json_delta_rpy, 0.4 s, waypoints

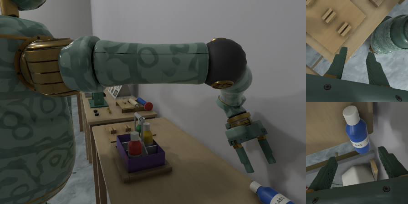R 457 -561 121, -20 -56 -80, 86 -49 12, 76. L 438 235 245, 0 -41 -91, -100 0 1, 36. Base. Camera -126 -624 438, 75 61 -26, 63 -78 1

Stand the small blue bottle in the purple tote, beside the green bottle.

{"right": {"position": {"x": -0.4, "y": -32.1, "z": -59.1}, "rotation": {"roll": -1.4, "pitch": 1.6, "yaw": 2.6}}, "left": {"position": {"x": -0.2, "y": -0.1, "z": 0.0}}}
